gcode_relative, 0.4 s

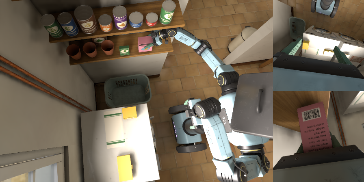R 471 -628 330, 82 0 -58, 0 100 0, 59. L 353 -52 550, 0 0 -100, 0 100 0, 110. Camera 639 10 1355, -5 -27 -96, -99 15 1

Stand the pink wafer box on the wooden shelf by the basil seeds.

T1 G91 G1 X0.3 Y-0.3 Z-5.6 A0.0 B0.0 C0.0 S49.1
